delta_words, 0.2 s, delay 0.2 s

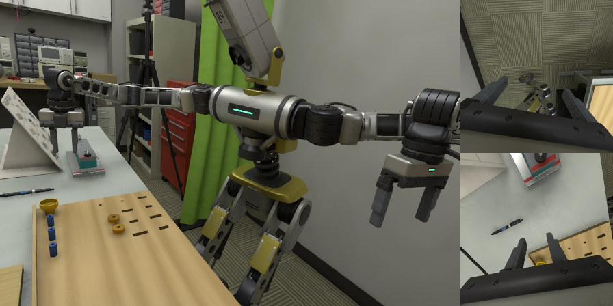R -483 292 801, 0 100 0, 93 0 36, 40. L 353 235 453, 0 100 0, -95 0 -32, 110. Base. Camera 441, 3 30 95, 99 -11 0

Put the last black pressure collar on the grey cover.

R right 2 down 12 near 29 cw 3 B500500500
